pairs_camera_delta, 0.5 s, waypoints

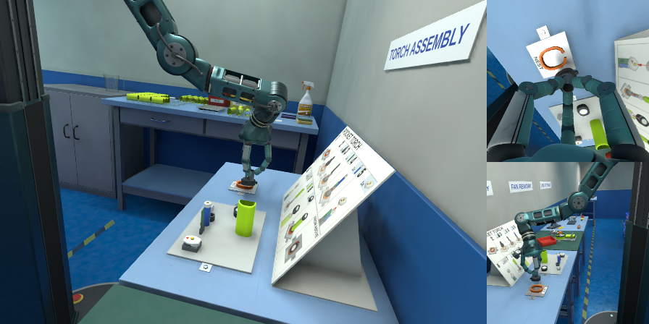R 25 25 824, -10 94 32, 49 32 -81, 15, tips 0 -16 153, 14 8 152, -13 8 152. Base. Camera 361, 11 -94 -31

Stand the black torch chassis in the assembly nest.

position x=-7 y=-10 z=+37 rotation rx=-1.6 ry=+10.9 rz=+4.8 grip=-15 thumb thumb_x=+0 thumb_y=+12 thumb_z=-5 index index_x=-13 index_y=-8 index_z=-7 middle middle_x=+14 middle_y=-8 middle_z=-8 | base forward=+0 left=+0 turn_left=+0.0
